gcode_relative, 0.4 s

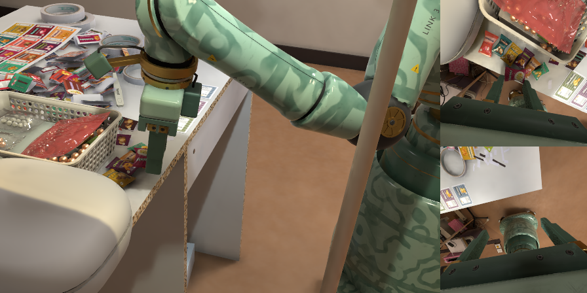R 405 -21 202, 0 0 -100, 0 -100 0, 110. L 455 459 39, 16 -4 -99, 25 -96 8, 39. Camera 213 1022 429, 22 -82 -52, -96 -28 4

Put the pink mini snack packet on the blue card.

T1 G91 G1 X0.0 Y0.1 Z0.0
T2 G91 G1 X-0.1 Y0.0 Z4.9 A0.2 B0.0 C0.1 S35.4
